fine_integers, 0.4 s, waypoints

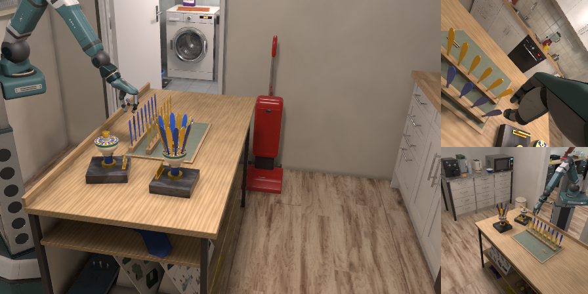R 368 -431 205, -7 -5 -100, 66 -75 -1, 9, tips 15 30 124, 15 63 126, 6 44 74. Base. Camera -400 -1989 882, 57 69 -45, 78 -62 3
36752,-43141,20500,29175,10958,-1331,850,1506,2973,12423,1534,6289,12558,612,4357,7430,0,0,0

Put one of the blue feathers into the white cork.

36462,-43365,16329,28574,11019,-1466,840,1506,3073,12423,1534,6189,12558,605,4348,7468,3,0,-3
